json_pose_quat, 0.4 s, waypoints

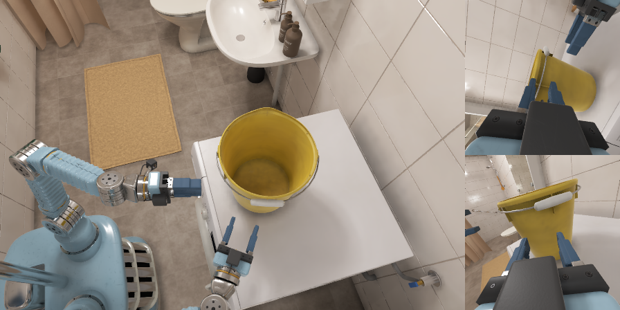R 689 -91 180, 56 83 -5, 82 -56 -8, 57. L 589 28 249, 97 -23 -7, -9 -11 -99, 28. Camera 601 -293 1051, 12 44 -89, 96 -26 0
{"right": {"position": [0.689, -0.091, 0.180], "rotation": [0.345, -0.654, -0.315, -0.595], "gripper": 0.057}, "left": {"position": [0.589, 0.028, 0.249], "rotation": [0.390, -0.489, 0.543, -0.561], "gripper": 0.028}}

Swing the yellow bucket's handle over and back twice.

{"right": {"position": [0.698, -0.089, 0.180], "rotation": [0.351, -0.597, -0.323, -0.645]}, "left": {"position": [0.600, 0.015, 0.246], "rotation": [0.410, -0.404, 0.582, -0.574]}}
